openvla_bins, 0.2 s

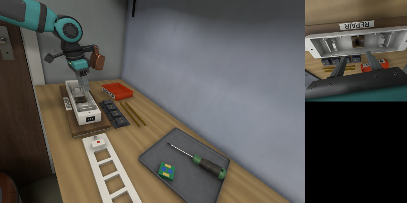R -305 -73 610, -2 81 59, -68 -44 59, 60. Camera 389, 19 -87 -45

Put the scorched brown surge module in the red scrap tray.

121 132 130 127 138 132 139
